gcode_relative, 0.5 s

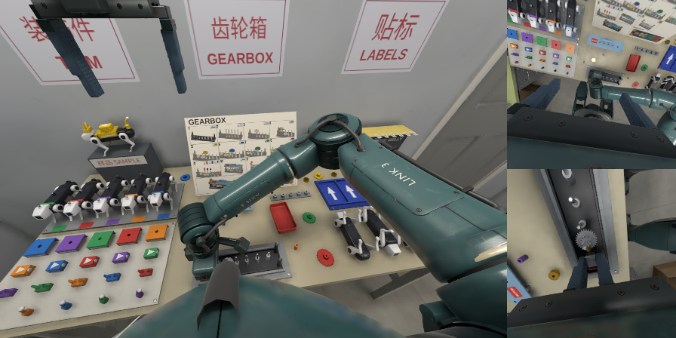R 293 71 40, 0 0 -100, -100 0 0, 19. L 399 119 462, 0 0 -100, 0 -100 0, 110. Base. Head -8 42. Camera 111 -12 536, 74 -10 -67, -14 -99 0

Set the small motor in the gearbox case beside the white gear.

T1 G91 G1 X0.0 Y0.0 Z5.0 A0.0 B0.0 C0.0 S33.8
